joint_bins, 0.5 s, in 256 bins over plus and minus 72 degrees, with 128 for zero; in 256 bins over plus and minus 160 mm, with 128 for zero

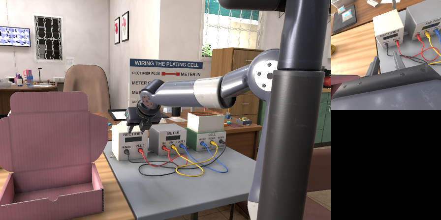R joints -26 10 87 -28 40 39, 557 164 171, 75 2 -66, 2 -100 -1, 40. Torso joints 218. Base. Camera -258 402 396, 90 -39 -18, -39 -92 3

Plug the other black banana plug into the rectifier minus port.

done
